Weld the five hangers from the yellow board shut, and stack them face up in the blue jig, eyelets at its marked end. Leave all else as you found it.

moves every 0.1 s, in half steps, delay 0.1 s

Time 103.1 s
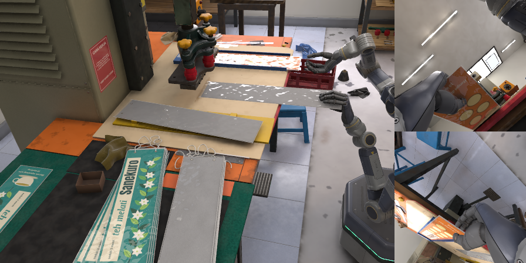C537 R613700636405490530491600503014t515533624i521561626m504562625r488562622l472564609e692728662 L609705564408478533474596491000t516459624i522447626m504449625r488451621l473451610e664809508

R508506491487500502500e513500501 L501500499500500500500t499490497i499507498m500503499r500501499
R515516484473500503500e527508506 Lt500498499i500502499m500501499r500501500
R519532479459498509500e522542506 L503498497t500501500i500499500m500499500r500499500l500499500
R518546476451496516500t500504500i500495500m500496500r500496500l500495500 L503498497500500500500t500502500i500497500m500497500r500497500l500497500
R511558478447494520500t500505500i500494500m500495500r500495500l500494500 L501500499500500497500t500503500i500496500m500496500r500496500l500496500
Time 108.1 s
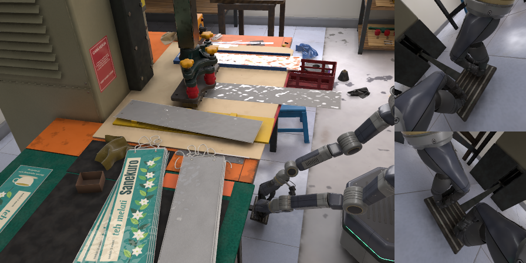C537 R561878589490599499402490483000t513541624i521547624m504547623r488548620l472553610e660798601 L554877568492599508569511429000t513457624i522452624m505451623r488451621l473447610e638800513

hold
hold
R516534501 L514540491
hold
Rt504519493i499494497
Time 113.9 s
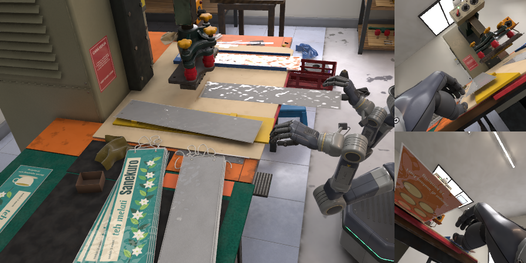C537 R620710589411503546497400501014t515533624i521561626m504562625r488562622l472564610e671805597 L552695491429561535555579474017t515469624i521437626m504438625r488437621l473435610e598758481

R503492500 L453494523499496499500
L474498514
hold
hold
L503498503
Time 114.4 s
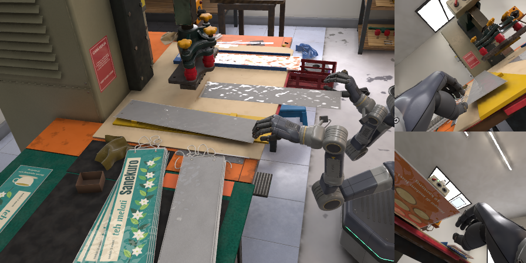C537 R620705588412500547500400500014t515533624i521561626m504562625r488562622l472564610e667802597 L539693496429563531558577475017t515469624i521437626m504438625r488437621l473435610e598755483

hold
hold
R501500501
R500502503 L503498503
hold
hold
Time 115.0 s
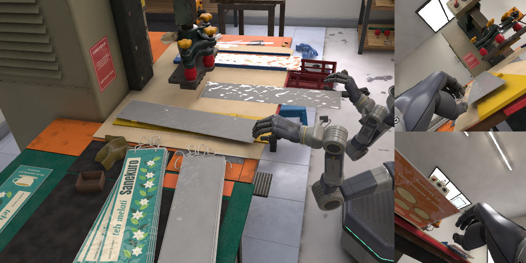C537 R620705589412500547500400500014t515533624i521561626m504562625r488562622l472564610e667803597 L539693496429563531558578475017t515469624i521437626m504438625r488437621l473435610e598755483

R503498500
hold
R501500493500498500500 L499504501500500503500
R494500476500494500500 L499514501502500507500
R486498455500490500500 L497524503505500512500
R477496436500488500500 L495528506507500517500
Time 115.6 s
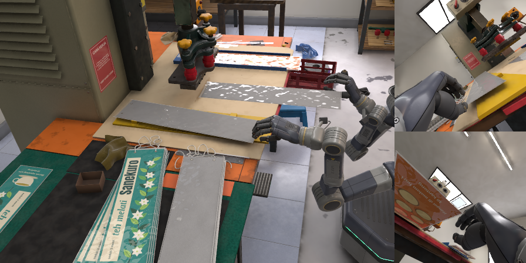C537 R619705586411500545500400500014t515533624i521561626m504562625r488562622l472564610e667803596 L539694496427561532556579475017t515469624i521437626m504438625r488437621l473435610e598758484

R473498428501486499500 L491526508506500514500
R475498432503488500500 L486514506503500508500
R476498443503490500500e478486491 L486502506
R475500450504490498500 L488498508500500503500
R478500459504490498500t500505500i500494500m500495500r500495500l501494500 L492498506
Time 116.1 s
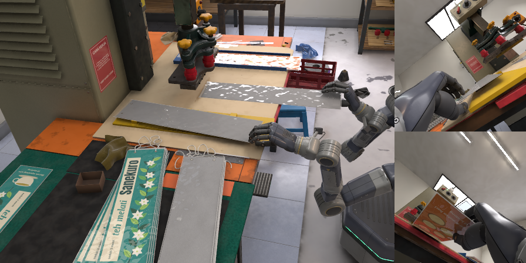C537 R612705568406500535499400498014t515533624i521561626m504562625r488562622l472564610e659798591 L535699498422552534548585479017t515469624i521437626m504438625r488437621l473435610e602768487

R484498470504492498500 L495498503
R489500482504496498500i500494500m500495500r500495500l500494500 L497498503t500496500i500506500m500505500r500505500l500506500
R497500492506498500500t500504500i500493500m500495500r500495500l500494500 L500498503501500501500
R501498499t499504500m500495500r500495500 L503498500502500504500t500496500i500506500m500505500r500505500l500506500
R503498503504500498500t499504500m500495500r500495500 Lt500496501i500506500m500506500r500505500l500506499
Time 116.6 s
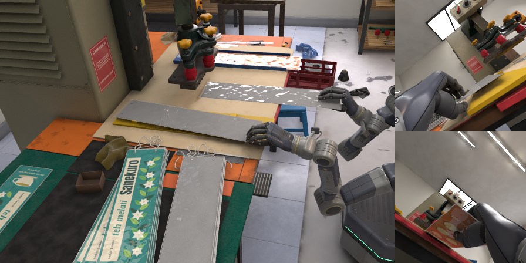C537 R607705560405500530498400494003t516537624i521555626m504556626r488556622l472557610e657797590 L533699499421551534547586479010t515467624i521441626m504441626r488440622l472439610e602768488

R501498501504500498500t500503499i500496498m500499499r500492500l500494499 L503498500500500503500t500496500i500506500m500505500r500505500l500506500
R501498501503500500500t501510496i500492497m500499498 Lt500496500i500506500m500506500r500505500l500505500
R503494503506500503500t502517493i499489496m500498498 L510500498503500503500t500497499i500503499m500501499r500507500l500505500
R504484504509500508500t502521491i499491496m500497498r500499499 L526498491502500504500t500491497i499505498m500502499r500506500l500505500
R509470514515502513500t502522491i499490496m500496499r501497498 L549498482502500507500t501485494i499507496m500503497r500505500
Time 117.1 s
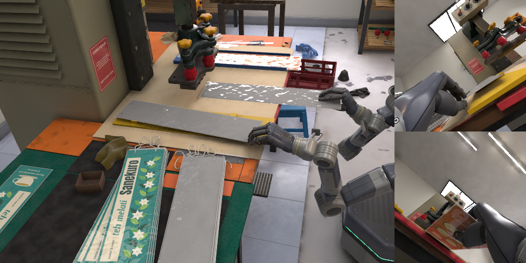C537 R608705560405499530498401489000t515538625i521550625m504551624r487548622l472549609e657796591 L534699499420548535544588481002t515464625i522447626m504447626r488447622l472447610e603770488

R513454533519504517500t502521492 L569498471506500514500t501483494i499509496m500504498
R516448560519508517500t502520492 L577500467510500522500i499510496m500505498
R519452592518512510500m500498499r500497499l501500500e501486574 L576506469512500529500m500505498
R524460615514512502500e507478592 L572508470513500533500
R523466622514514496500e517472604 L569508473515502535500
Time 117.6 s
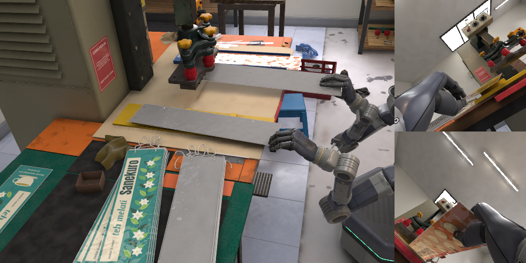C537 R611693574408483534508404473000t516538624i522549625m504550624r488548622l472549609e656794604 L551699491413531537529595487000t515460624i521447626m504447625r488452622l472451610e609781487

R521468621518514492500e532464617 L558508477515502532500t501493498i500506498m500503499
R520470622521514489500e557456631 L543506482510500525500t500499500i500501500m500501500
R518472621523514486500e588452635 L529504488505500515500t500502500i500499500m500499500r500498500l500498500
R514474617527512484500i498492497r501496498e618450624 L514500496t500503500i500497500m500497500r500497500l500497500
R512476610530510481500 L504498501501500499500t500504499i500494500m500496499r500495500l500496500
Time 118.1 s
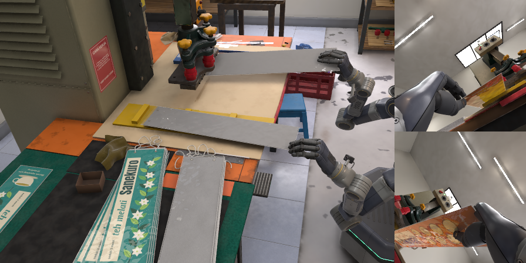C537 R616684608411484543495410456000t516538625i522549625m504550624r487548622l473549609e669782637 L565700485408505540504600497000t515461624i521447626m504446626r488452622l472450610e622794490

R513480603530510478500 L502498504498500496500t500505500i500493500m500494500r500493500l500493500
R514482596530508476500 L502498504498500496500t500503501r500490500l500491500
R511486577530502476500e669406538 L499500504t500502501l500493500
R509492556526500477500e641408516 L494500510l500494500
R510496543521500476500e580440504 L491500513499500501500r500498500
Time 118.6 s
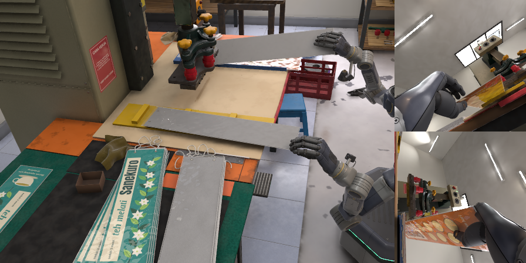C537 R619679635412489546474431433000t516539624i521551626m504550624r487547622l473549609e712761658 L565700486408507540506600497011t515466624i521439626m504440626r488441622l472440609e621794490

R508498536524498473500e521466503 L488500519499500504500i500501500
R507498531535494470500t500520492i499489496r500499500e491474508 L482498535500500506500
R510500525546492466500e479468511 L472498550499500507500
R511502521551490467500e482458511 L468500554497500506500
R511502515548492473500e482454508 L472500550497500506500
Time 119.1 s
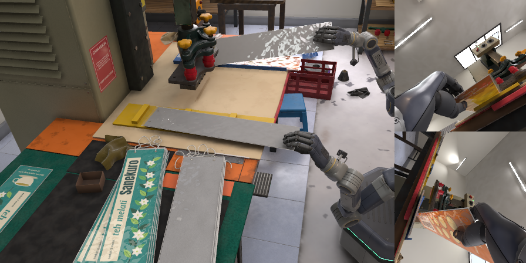C537 R621679645409500541461462416000t518539624i521553626m504548623r487545621l473549609e719749660 L560700495408503540502600496011t515466624i521440626m504440626r488439622l472437609e623795494

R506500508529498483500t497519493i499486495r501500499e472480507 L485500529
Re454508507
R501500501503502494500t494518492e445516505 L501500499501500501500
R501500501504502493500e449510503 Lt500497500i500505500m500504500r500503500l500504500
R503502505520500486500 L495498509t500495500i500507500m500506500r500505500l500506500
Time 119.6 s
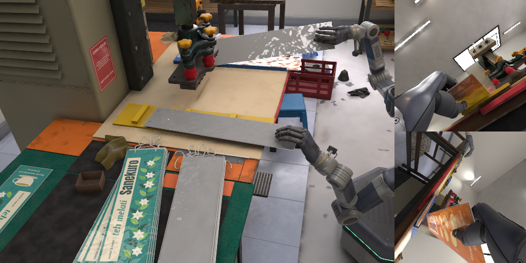C537 R623679648407503538462487408000t520540625i521555627m504548623r488545620l473549609e708748662 L556700502408501540499600495011t515466624i521440626m504440626r488439622l472437609e624796498

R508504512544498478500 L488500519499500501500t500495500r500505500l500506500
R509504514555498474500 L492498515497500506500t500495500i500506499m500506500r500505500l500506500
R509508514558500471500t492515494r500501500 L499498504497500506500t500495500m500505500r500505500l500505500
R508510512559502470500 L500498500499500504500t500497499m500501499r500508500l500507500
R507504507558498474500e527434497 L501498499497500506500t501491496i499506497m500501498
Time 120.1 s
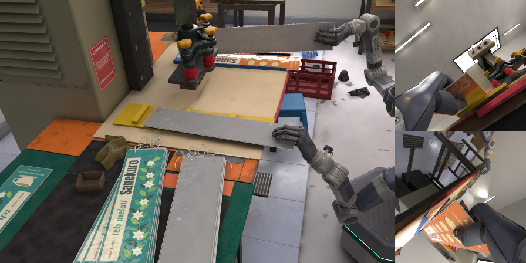C537 R624681651407502536466527410000t519542623i522554627m504549624r488545620l473549609e705739663 L554700505408499540496600494000t515461625i521447626m504448626r488446622l472446610e625796498

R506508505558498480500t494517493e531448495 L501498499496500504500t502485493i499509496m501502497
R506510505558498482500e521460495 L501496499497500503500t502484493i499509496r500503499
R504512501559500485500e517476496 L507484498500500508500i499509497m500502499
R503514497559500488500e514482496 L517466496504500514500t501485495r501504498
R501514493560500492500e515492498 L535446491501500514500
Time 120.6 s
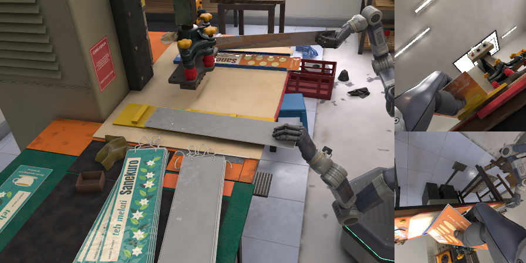C537 R625684652406499535477577440000t516540624i522552626m504550624r488547621l473549609e711727662 L555698505408495540491599492000t515460624i521448625m504448624r487451622l472451610e625796497

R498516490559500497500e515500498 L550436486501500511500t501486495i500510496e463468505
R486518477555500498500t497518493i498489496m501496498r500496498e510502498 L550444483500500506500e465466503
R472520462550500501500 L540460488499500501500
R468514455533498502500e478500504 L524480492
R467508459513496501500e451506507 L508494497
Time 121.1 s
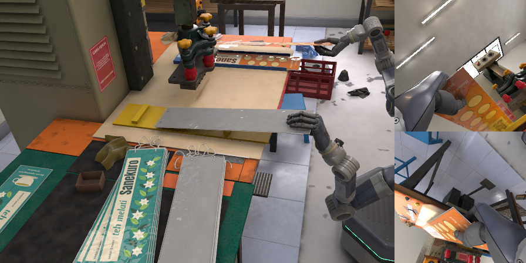C537 R622688647406485530481597489000t515540624i521552626m504550624r487548621l473549609e713725661 L566684502409488540483598492000t516460624i522448626m504449624r488452622l472451610e616789497

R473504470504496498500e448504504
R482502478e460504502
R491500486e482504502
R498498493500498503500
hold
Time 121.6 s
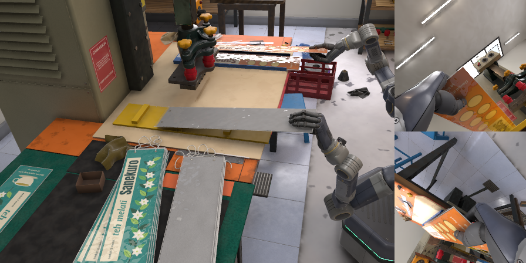C537 R615690640405484527482598495000t515540624i520552626m505550624r487547621l473549609e703725662 L566683502409488540484598492000t516460624i522448626m504449624r488452622l472451610e616788497

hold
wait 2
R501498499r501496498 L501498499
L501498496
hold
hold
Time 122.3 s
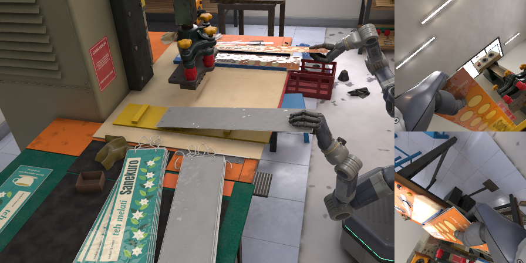C537 R615690640405483526481598494000t515540624i520552626m505550624r487547621l473549609e703726662 L566683502409488540484598492000t516460624i522448626m504449624r488452622l472451610e616788497

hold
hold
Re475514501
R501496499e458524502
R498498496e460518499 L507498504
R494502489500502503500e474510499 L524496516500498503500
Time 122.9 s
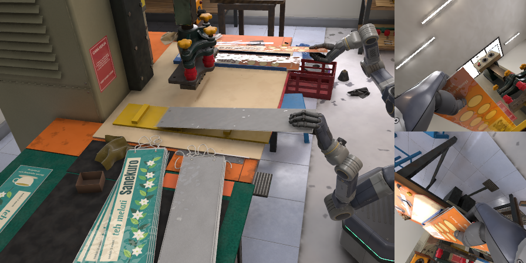C537 R615690640405483526481598494000t515540624i520552626m505550624r487547621l473549609e698728662 L566683502409488540484598492000t516460624i522448626m504449624r488452622l472451610e616788497

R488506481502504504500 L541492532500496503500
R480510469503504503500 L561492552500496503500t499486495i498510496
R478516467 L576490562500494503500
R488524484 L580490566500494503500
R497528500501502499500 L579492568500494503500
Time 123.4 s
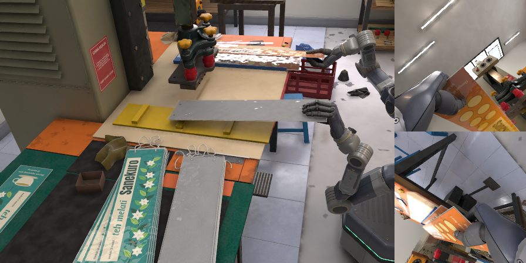C537 R610693634406482528480598496000t515540624i520552626m505550624r487547621l473549609e692728661 L581681514408487536482598491000t515460624i521448626m504449624r488452622l472451610e618788506

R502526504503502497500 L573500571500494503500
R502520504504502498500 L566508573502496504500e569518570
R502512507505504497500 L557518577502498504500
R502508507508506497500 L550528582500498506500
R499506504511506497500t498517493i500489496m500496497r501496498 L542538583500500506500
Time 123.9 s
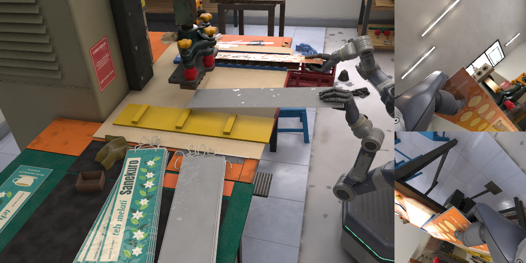C537 R610699635406484530483598499000t515540624i520552626m505550624r487547621l473549609e693731662 L598683533407484533481598491000t515460624i520448626m504449624r488452622l472451610e633792524

R500506503512506495500 L532544582502502507500
R500506500515504495500 L526550582502504507500
R501506499514502496500t498512496i499493498m500498499r501498499 L523550577502504507500
R501506499510500495500t500503499i499499499m500499500r500499500 L519540560
R500504497505500497500t500499500i499501500m500501500r500501500l500501500 L514532542502502504500
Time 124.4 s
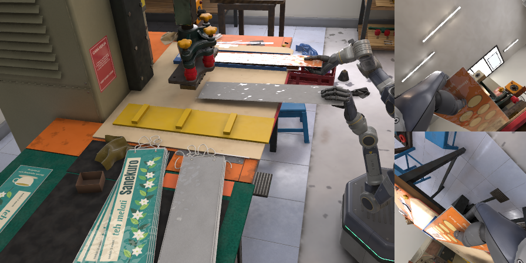C537 R610702637406485532488599512000t515539624i521552626m504550623r488546620l473549609e694728662 L608697557409479534475597493000t515460624i520448626m504449624r488452622l472451610e662805519

R501502496500500497500t500498500i500502500m500503500r500503500l500503500 L510532528502500504500
R501502496494500497500t500497499i500503500m500504500l500504500 L507532519500500503500
R501500499491500498500t500495500i500507500m500506501r499508500l500507500 L503526511500500503500
R507500498494498497500t500493500i500509500m500508502r499514500l499510500 L502518504500500503500
R526500491496496499500t500496500r499515501l500507500e521502503
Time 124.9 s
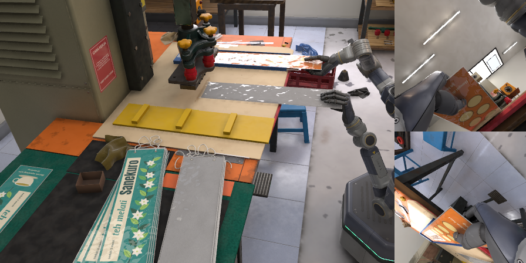C537 R610703636406488532491599510004t515535624i521556626m504554624r488550621l473553609e694728662 L610704564409477535473596493000t515460624i520448626m504449624r488452622l472451610e673808512

R550500486496492499500t500499500i500503500m500504501r501510501l500507500e550500504 L500500497
R577498480496488499500i500500499m500502500r501502501l500504500e557514505
R592498478494484500500r501498500e543534503
R592500478494484500500e536538502
R578498481496486499500e533526500
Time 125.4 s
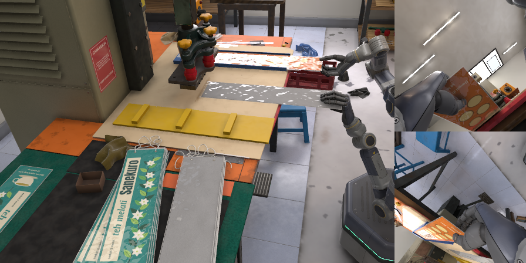C537 R629703632403490522491600504014t515532624i521561625m504561625r488563622l473563609e704731663 L610706564409476535472596493000t515460624i520448626m504449624r488452622l472451610e672809511

R549492487499490499500
R518486495500494500500
R496478502
R478476504
R458486508500504500500
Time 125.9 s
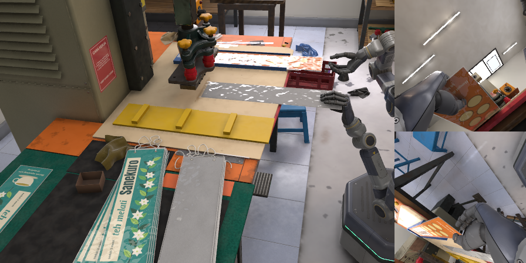C537 R636700630402491516491600502014t515532624i521561625m504561625r488562621l473563609e708734663 L610706564409476535472596493000t515460624i520448626m504449624r488452622l472451610e672809511

R443498513500508500500
R433500515500510500500 L501498499501500501500
R427500515500512500500
R427500515500512500500
R434498514501512501500i500501501e452490494
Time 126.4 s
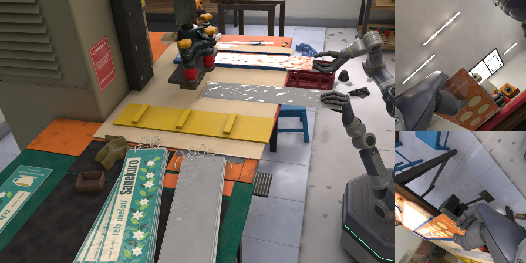C537 R618699635403491524492600502014t515532624i521561625m504561625r488562621l473563609e700729662 L610706564409476535472596494000t515460624i520448626m504449624r488452622l472451610e672809510

R451498510500508503500e450502493
R468498506499506501500e464504495
R480498504500504500500e477500496
R490498499e481504497
R503500497
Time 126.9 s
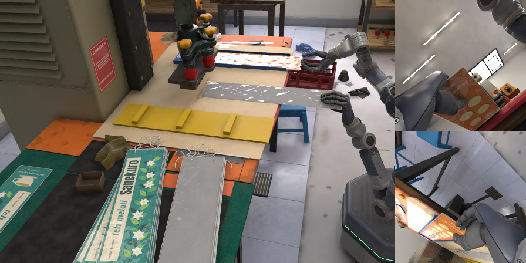C537 R608699638405491530491600503014t515532624i521561626m504561625r488562621l473563609e689728661 L610706564409476535472596494000t515460624i520448626m504449624r488452622l472451610e672809511

R514500494
R529498488
R535496488
R521498492500502500500
hold
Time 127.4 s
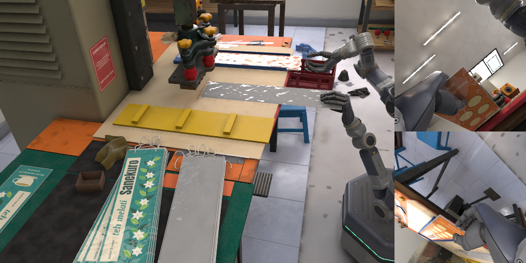C537 R613699636405491530491600503014t515532624i521562626m504561625r488562621l473563609e690729661 L610706564409476535472596494000t515460624i520448626m504449624r488452622l472451610e672809510

hold
hold
R508504494490498502500e517506505 L501498496
R515514486478498504500e533506505
R520528480465496509500e547524507 L500498497500502500500
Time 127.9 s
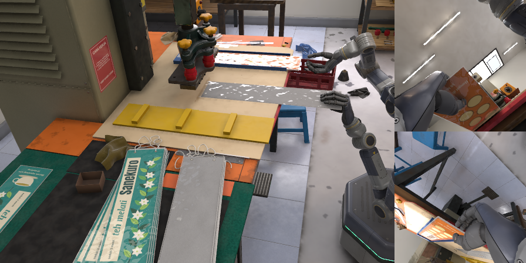C537 R614700635405492531490599497014t515532624i521562626m504561625r488562621l473563609e692728661 L610706564409476535472596494000t515460624i520448626m504449624r488452622l472451610e672809510

R518540476455494514500t500504500i500494500m500496500r500496500l500497500e537556506 L498498496t499489496i500508497m500501500
R513550479453494517500t500505500l500496500e517590502 Lt500496499i500503499m500501500r500501500
R506558481453494520500t500505500i500493499m500496500r500496500l500496500e509612492 Lt500501500i500499500m500499500r500499500l500499500
R503560481454494521500t500505500i500493499m500495500r500496500l500496500 L501500499501500499500t500502500i499498500m500498500r500498500l500497500
R500562482454496521500t499505500r500496500l500496500 Lt500503500i500497500m500496500r500497499l500496500
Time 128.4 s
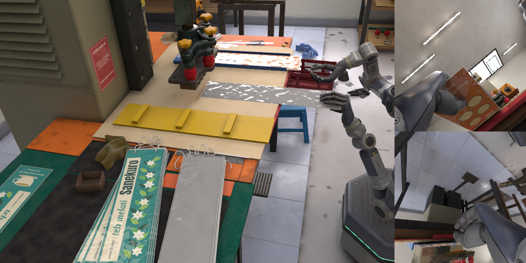C537 R617714630405490530477587456004t516537624i521555625m504557625r488558621l473560609e699747662 L610706564410476536472596494000t515462624i521446626m504448624r487451622l472450610e672809510

R498562482454496521500t499505500i500496500m500495500r500496500l500496500 L501498499500500500500t500504500i500495500m500495500r500497499l500495500
R495562482454498521500i500499500m500498500r500495500l500495500 L501498496500498497500t500505500i500494500m500494501r501493500l500491500
R489562479453502517500t501506498i500496499m500498499 L504496493502496489500t500503500r500492500l500493500e515494519
R483562474451504510500t502513495i499492497m500497498 L505494486505494480500m500497501r500492500l500494500e522490530
R478560470451506504500t502519492i499489496m500495498 L502494464506490473500i501499500l500496500
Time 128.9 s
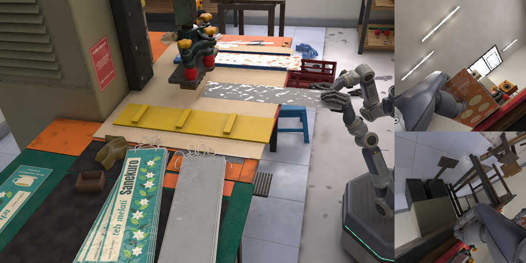C537 R615731625407487535463553424000t515542624i521552626m504552625r488551622l473553609e702784647 L610706563408482534479598494011t515467624i520440626m504441625r488443621l472441610e674808512

R473556470451510501500t501510496i499493497m500498499 L497494441508486470500
R468554469452512494500t501502500i500497499m500500501 L486496420510484477500m500499500
R466552469453514490500 L476500406508482488500
R463548470453516487500t501502499 L471510407504482493500
R462546471454516486500 L467528420501484493500t500496500i500506500m500504500r500504500l501505500
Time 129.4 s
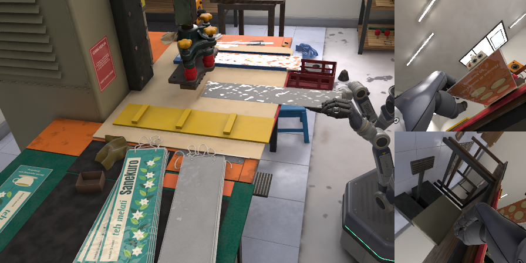C537 R607748617412509547455515412000t515542624i522552626m504551625r488551621l473553609e698801628 L606706543402499520499600500012t515467624i521439626m504440625r488439621l472437610e676806518

R459544471455514481500 L468564461498490487500t500495500m500505500l501506500
R457540470456514480500 L468598503493498481500t500495500i500507499m500505500r500504500l500506500
R457538470456516480500 L464608532490504475500t500495500i500506499m500505500r500505500l500506500
R456538471456516477500 L460604545488508471500t500496500m500505500
R455538473456516477500 L457602548485512465500t500496500i500503500r500505500
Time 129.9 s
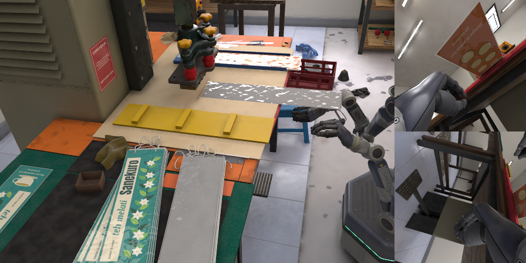C537 R596760610423542548443490418000t515542624i522551626m504551625r488551621l473553609e688802624 L597726539402514516514599495000t515461624i521447625m504445625r488444621l472444610e674812497

R455538473458516476500 L454604542482514463500t500496499
R455540473458514476500 L453604538482516460500t501491497i499506498m501502499
R453542474458516476500 L451604534481516459500t501485494i499509497m501504498e503498524
R453546474458516476500 L451604531479518457500t501487495
R453550474459516477500 L451604531479520457500t501497499i499504499m500501500
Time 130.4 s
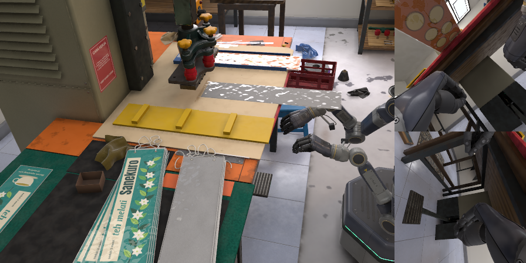C537 R582774601446578531426474438000t515542624i522551626m504551625r488551621l473553609e675798622 L583760552419554522548583473000t515457624i521449626m504450625r488449621l472447610e674812495

R453556474460518475500 L448604528479520457500
R453562474462520474500 L448606528479520457500
R452570476463520475500 L448606528480520456500
R455582476466520475500 L448606528480520456500t501497499i500502499
R461592478477522477500e489502482 L448608528479520457500e446468570
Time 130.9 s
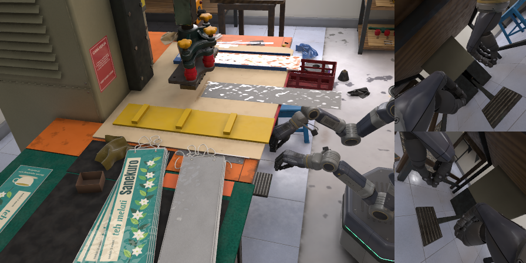C537 R570793594472596506410476463000t515542624i522551626m504551625r488551621l473553609e667796617 L569791560453586520569550448000t514458624i521449626m504450625r488449621l472447610e667809510

R469600481487520478500 L445608529479520457500
R476604484493518481500 L445608529479520457500t501496499i500503499
R479604487496516483500 L449610527479518460500
R488604492498510490500 L470610516486512477500
R497606497 L490608505
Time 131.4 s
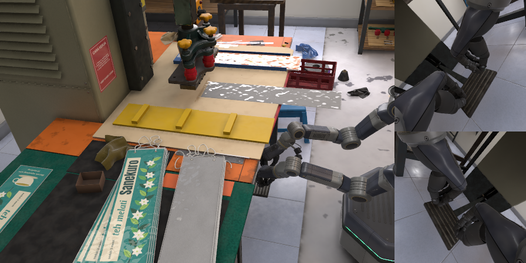C537 R563822589492600498402491482000t515542624i522551626m504551625r488551621l473553609e664797611 L556822567493600507570509429000t515458624i521448626m504450625r488449621l472447610e648798526

R501608499 L501610499e517518481
R501612501 L505620497t500494498i500504498m500501499
R501626501t501510497i499494498m500498499 L503634497t501488495i499507497m500503498
R501624501t502518494i498490496m500497498 L503632497t501484493i499509496m500504498
R503622503t502520492i498490495m500497498 L501628496
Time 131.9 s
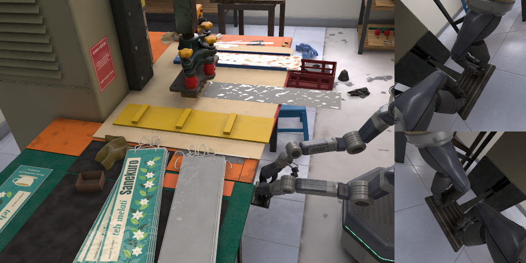C537 R562851588492600498402491482000t515542624i521550625m504549624r488551621l473553609e669801607 L556851568494600506569509428000t515458624i521450625m504451624r488449621l472447610e648800522

R503618503i499491496 L503626494t502484494i499508497
R504604504 L504610493
R504584504 L505590494
R509570502 L508576491
R511570502 L508576491497500497500
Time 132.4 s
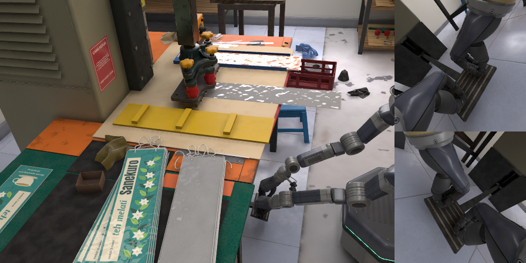C537 R561871589489599498402489482000t513543624i521548624m504548623r488550621l473553609e665800604 L555871568493599507569510429000t514458624i521453624m504453623r488450621l472447610e643799520

R513560501 L511566491
R514550502 L512558489
R516544501
hold
hold
